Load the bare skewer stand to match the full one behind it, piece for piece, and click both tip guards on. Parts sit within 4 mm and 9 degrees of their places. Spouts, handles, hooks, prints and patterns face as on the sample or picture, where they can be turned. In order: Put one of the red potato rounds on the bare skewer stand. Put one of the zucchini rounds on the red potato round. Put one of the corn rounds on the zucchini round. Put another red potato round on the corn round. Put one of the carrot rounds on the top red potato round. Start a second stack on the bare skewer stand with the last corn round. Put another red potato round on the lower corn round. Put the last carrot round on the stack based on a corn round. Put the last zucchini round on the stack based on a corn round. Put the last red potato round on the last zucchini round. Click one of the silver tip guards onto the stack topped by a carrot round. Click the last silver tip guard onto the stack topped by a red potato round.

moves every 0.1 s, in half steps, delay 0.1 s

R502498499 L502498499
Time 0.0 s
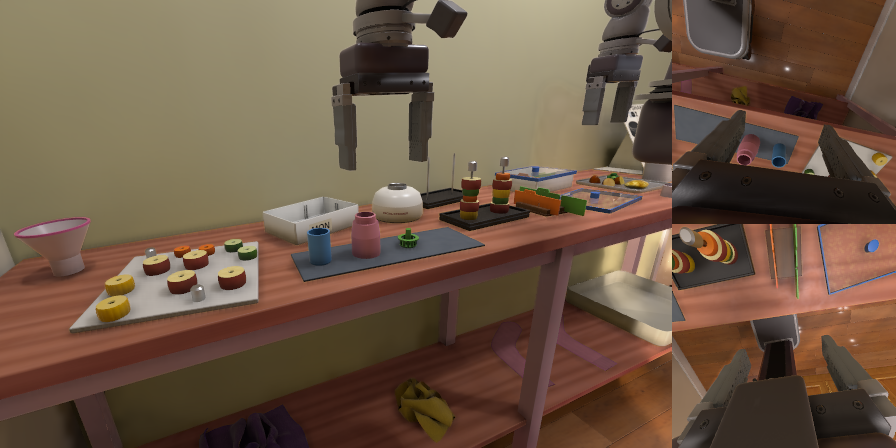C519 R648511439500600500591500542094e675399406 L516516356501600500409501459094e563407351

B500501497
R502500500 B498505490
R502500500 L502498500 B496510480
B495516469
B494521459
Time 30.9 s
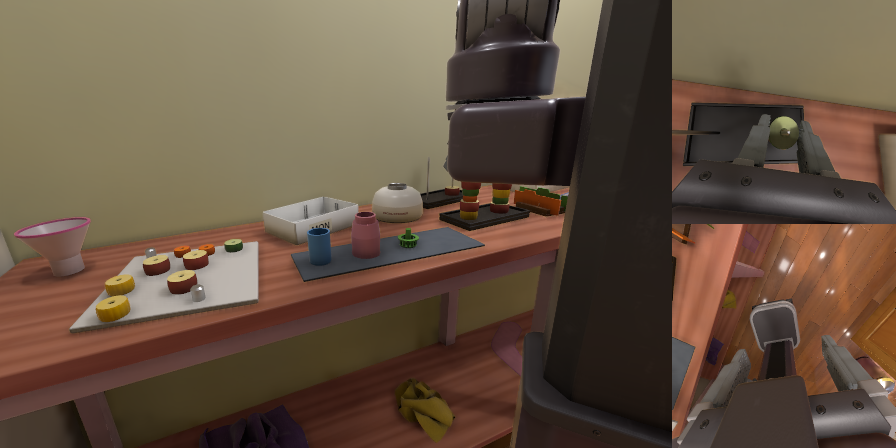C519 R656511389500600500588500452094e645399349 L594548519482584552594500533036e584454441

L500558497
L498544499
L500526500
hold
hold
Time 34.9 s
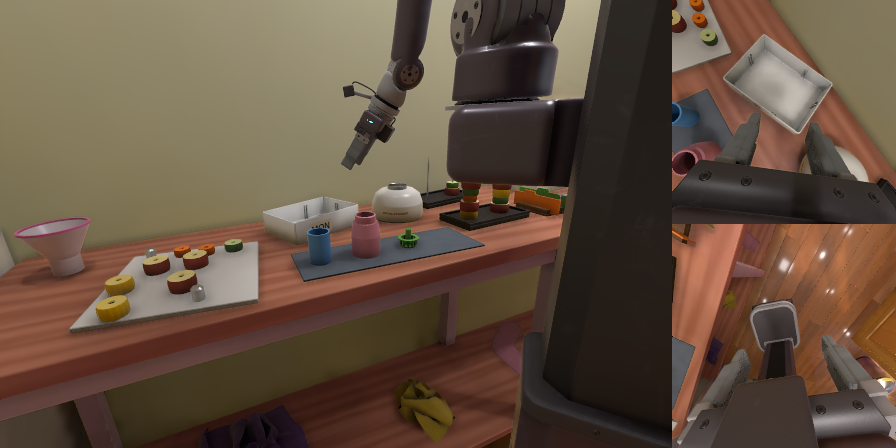C519 R656511389500600499588500452094e645399348 L506529447449584519534500594059e543417409

L406508432499472502500
L408508433499472502500
L408508433499470502500
L408506433500472503500
L408506433500472503500
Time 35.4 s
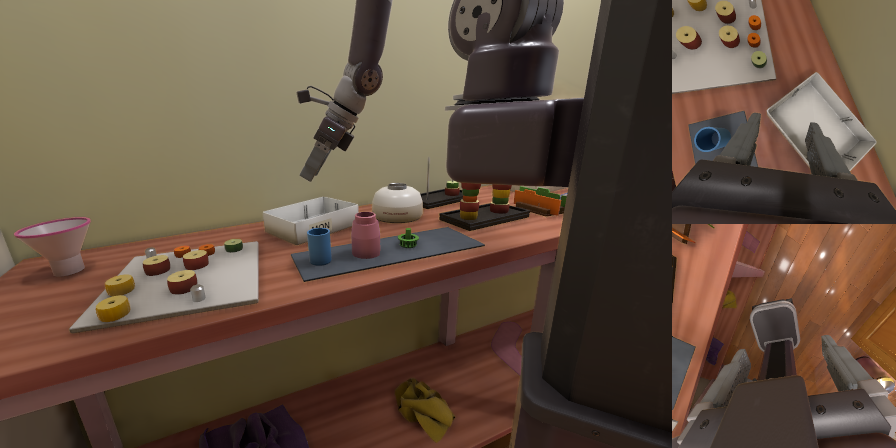C519 R656511389500600500588500452094e645399348 L484532432447584507512500599059e529419404

L408506433499472502500
L408506433499472502500
L408506433499474502500
L409506431499474502500
L409506431499474502500
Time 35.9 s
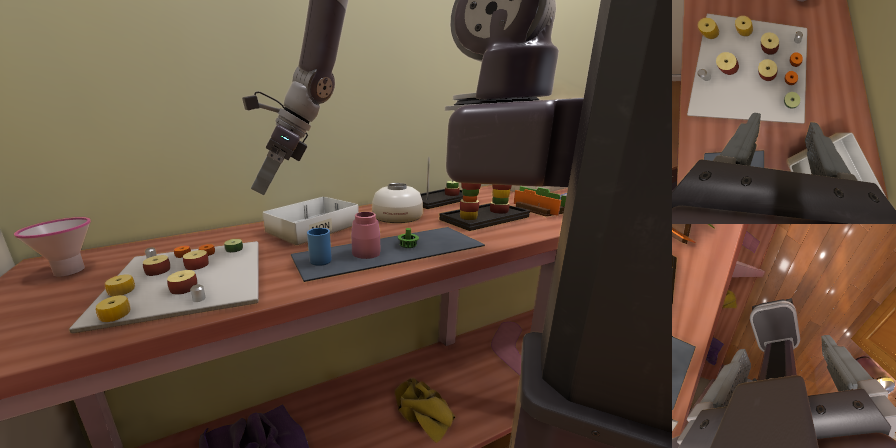C519 R655511389500600500588500452094e645399348 L457534414447584492485500599059e514423399

L410506433499474502500
L409508434500476503500
L409510434500476503500
L411516435499476502500
L414524438499478502500
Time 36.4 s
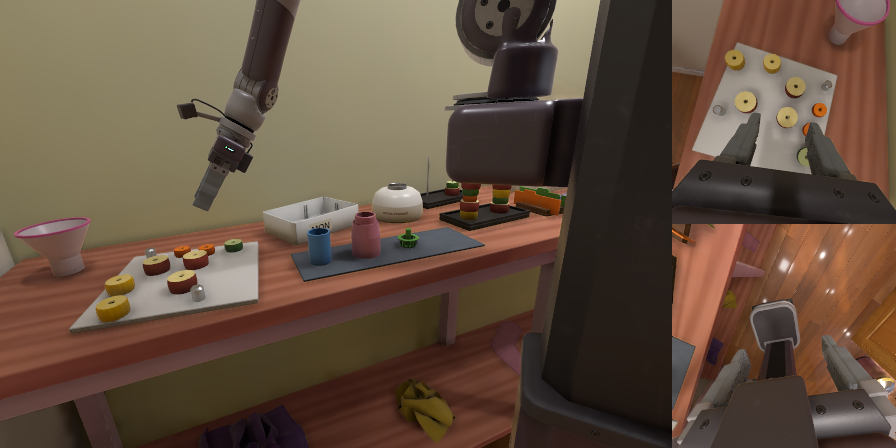C519 R655511389500600500588500452094e645399348 L433537397450584480463500593059e498430393

L415534439499480502500
L419542442502480501500
L425550447502480501500
L432554450499484502500
L448548463499490502500
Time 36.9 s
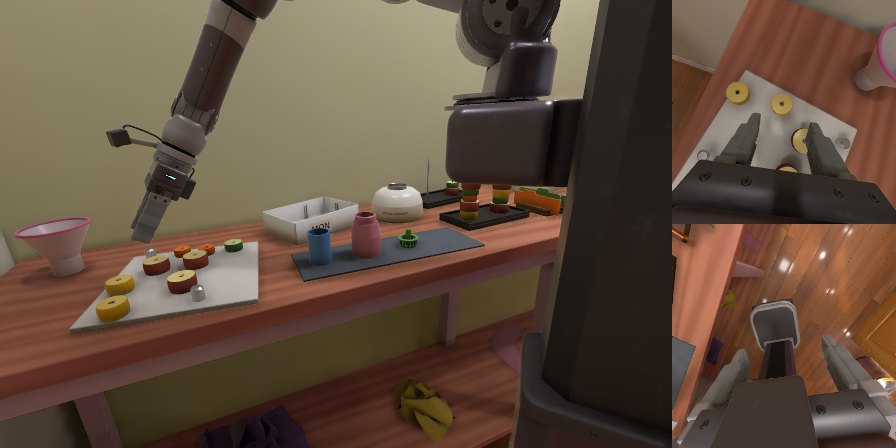C519 R655511389500600500588500452094e645399348 L411548382455584471446500584059e483447387

L466536475
L484518487
hold
L501498498
hold
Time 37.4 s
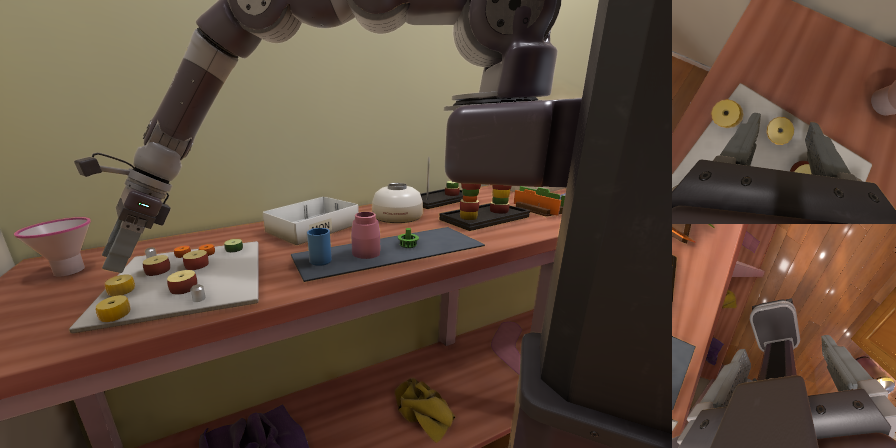C519 R655511389500600500588500452094e645399348 L402556376456584469442500582059e478460384

L500502500
L498512499
L498524496
L500532497
L501534498
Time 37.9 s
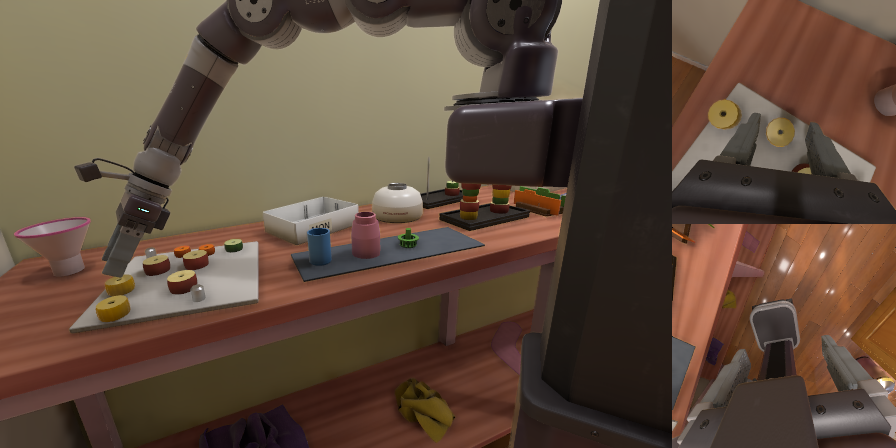C519 R655511389500600500588500452094e645399348 L402559376456584469442500582059e478463384

L501532498
L500526500
L502514501
hold
hold
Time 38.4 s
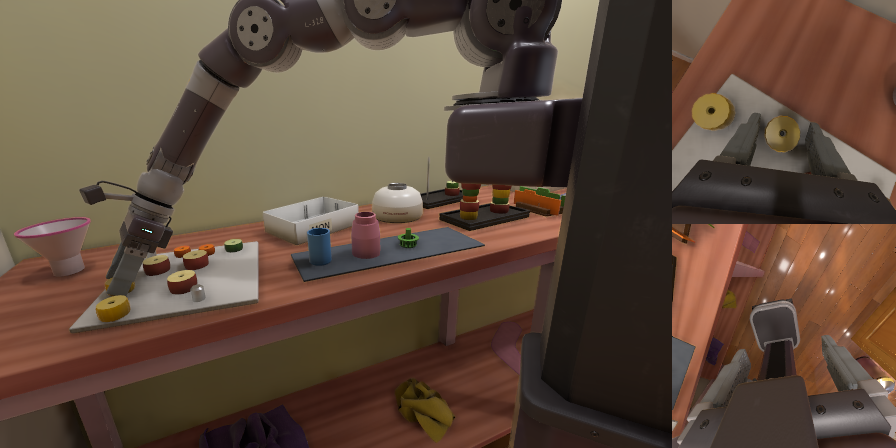C519 R655511389500600500588500452094e645399348 L402567376456584468442500582059e477470384

hold
hold
hold
L503498500
L506498499
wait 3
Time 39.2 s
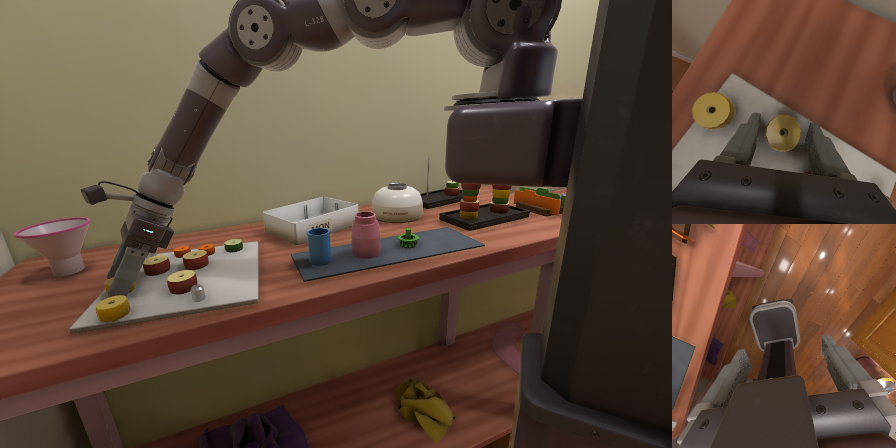C519 R655511389500600500588500452094e645399348 L402567376456584469442500582059e477470384

L503498500499500502460
L503498500499500502460
L503496500500500500460
L503496500502500501490
L503498500502500501490
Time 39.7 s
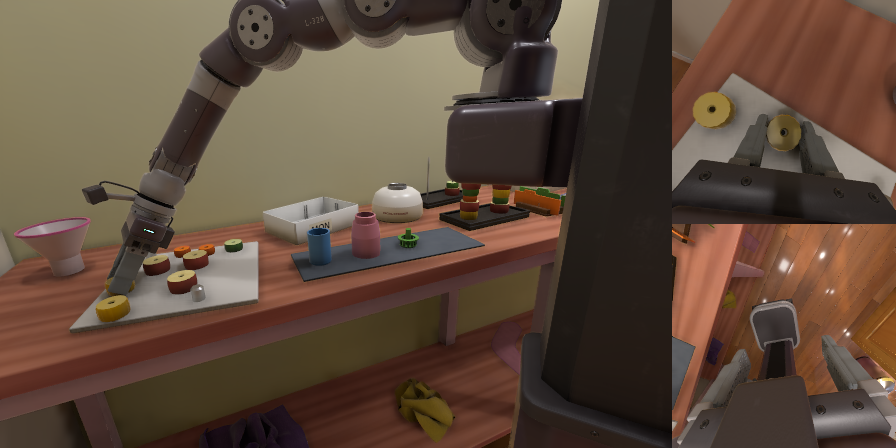C519 R655511389500600500588500452094e645399348 L402566376455584468442500582042e478470384

L503498500500500500490
hold
hold
hold
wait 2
L503476500
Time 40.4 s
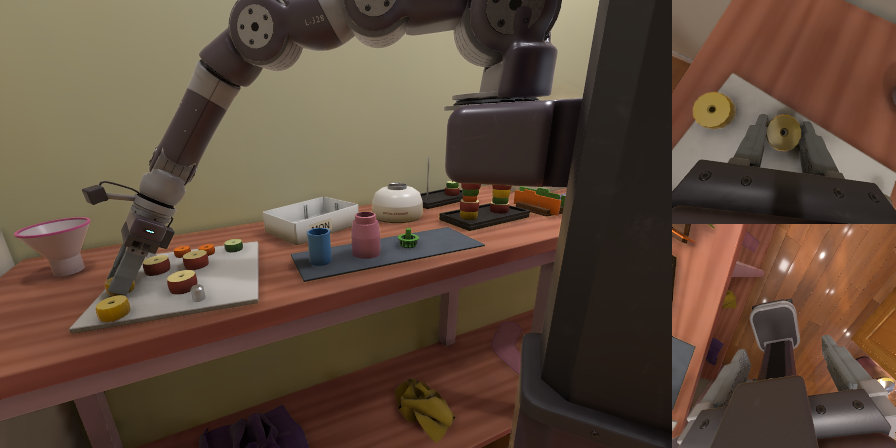C519 R655511389500600500588500452094e645399348 L402567376455584469443500582042e478470384

L506452502
L518428512500504500500
L536416522500508500500
L555414534500514500500
L572422545500518497500
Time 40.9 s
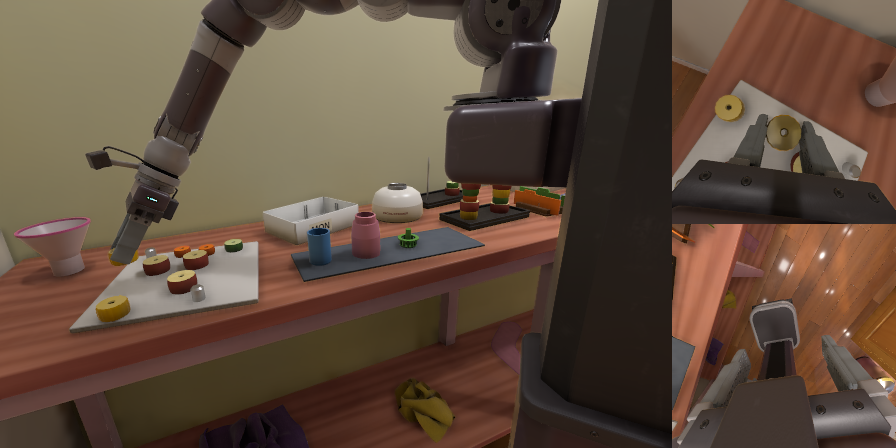C519 R655511389500600500588500452094e645399348 L406551379453583471446499584042e480455385

L581436553500520497500
L586450559498522499500
L590466560498522499500
L593476563501524498500
L595484564501524498500
